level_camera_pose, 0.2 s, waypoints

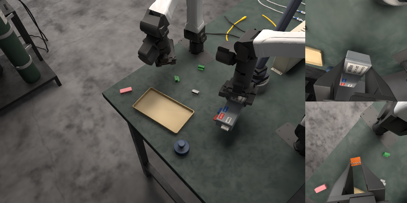R -23 767 828, 11 94 31, 99 -12 2, 25. L 220 799 580, -15 94 -32, 89 -1 -46, 57. Camera 873, -8 80 60, 99 10 0
R494692457511594531599488502025 L555700395485594468589499454057

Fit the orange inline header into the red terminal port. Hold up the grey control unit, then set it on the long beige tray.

R495690454518596521597486481015 L552698397482592465587498450047
